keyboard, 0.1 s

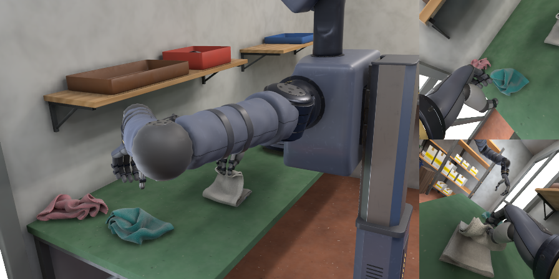R 40 559 1286, -32 80 -51, -42 -60 -68, 0, tips 13 49 120, 23 60 127, 4 62 128, -13 51 122, -28 52 109. L -216 434 976, 0 100 0, 51 0 -86, 41, tips 15 -19 124, 21 -75 125, 4 -75 125, -13 -75 122, -28 -78 109. Base. Camera 647, -2 32 95, 100 5 0

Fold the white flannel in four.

R> d2 f6 w2
